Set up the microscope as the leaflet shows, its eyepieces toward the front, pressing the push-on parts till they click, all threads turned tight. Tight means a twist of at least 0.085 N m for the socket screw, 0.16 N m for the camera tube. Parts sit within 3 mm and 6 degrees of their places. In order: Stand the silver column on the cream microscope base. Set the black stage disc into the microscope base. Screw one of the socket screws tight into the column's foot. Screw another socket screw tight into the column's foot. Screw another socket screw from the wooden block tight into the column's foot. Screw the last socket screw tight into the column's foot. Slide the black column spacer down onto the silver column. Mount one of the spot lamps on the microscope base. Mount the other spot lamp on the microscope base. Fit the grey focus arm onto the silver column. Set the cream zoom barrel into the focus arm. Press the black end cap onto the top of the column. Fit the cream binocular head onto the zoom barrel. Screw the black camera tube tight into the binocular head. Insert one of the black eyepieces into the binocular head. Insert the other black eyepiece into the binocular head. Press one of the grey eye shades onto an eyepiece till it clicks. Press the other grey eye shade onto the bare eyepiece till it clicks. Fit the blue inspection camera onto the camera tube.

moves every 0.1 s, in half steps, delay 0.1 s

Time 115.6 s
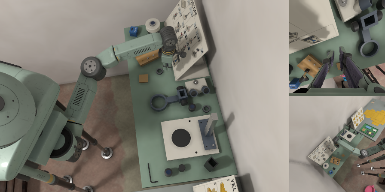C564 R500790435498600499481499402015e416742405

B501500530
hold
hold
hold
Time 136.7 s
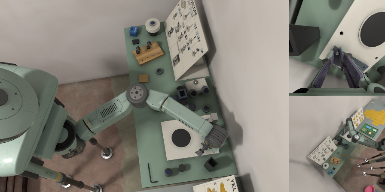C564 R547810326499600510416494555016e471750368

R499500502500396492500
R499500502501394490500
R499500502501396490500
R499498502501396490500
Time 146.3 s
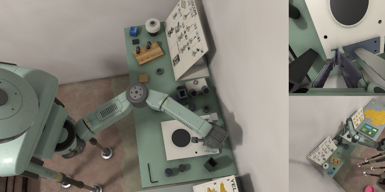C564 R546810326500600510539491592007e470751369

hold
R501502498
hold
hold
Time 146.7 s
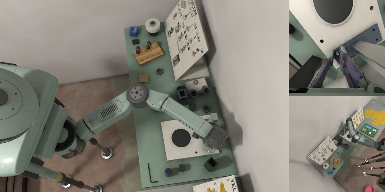C564 R546810326499600510543492590016e471751369

hold
R500500500501458496500
R500500500500414492500
R502498501501394490500
R501500503501392490500e503504499
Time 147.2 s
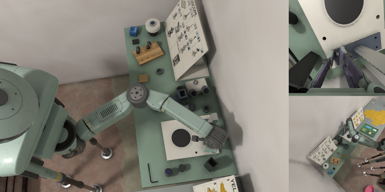C564 R546810326499600509506491599016e471751369

R502500501501392490500
R502502501501392490500
R501498503501392490500
R499500502501392490500
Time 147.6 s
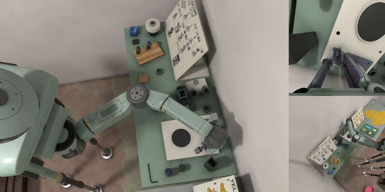C564 R547810326499600509428493568016e471751368

R501500503501392490500
R501500503501392490500
R499500502501392490500
R497500501501392490500
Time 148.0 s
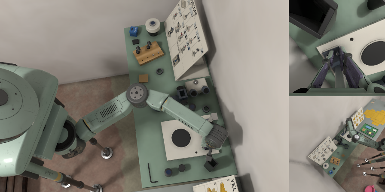C564 R547810326499600509400498507016e471749369

R497500501501392490500
R499498502501392490500
R499500502501390490500
R500500500501392490500
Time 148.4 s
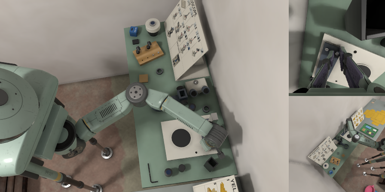C564 R546810327499600509423505436016e470748369

R498500499503392490500
R496500499501394490500
R498500499501394490500
R497500501501394490500
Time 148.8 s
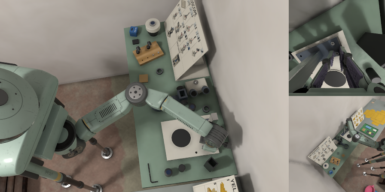C564 R546810327499600509499509400016e470746369

R499498497501392490500
R498500499500400492500
R500500500500432494500
hold
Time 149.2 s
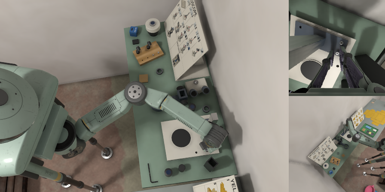C564 R546810326499600509558508419016e470744368

hold
R500500500500500500491
hold
hold
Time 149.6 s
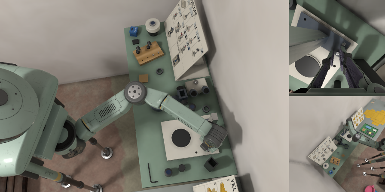C564 R546810326499600509563508422012e469744368

hold
R498500499501508503500
R498500499500544506500
R497500501500582508497
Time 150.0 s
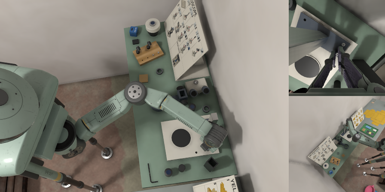C564 R546810326499600510559508420006e470745368

R499500502499604510500
R500500500498610512500
R500500500498610512500
R500500500499612510500
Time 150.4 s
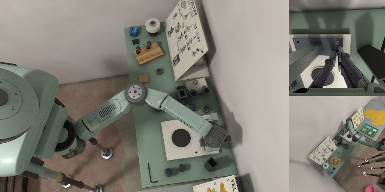C564 R546810327499600509492509401005e470746369

R500502500499612510500
R500502500501608511500
R500502500500606513500
R501502498498610512500
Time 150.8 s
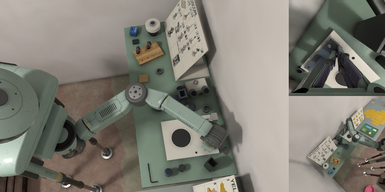C564 R547810327499600509418505443004e470748369

R501502498498610512500
R499502497499606510500
R499502497501610511500
R499502497499610510500
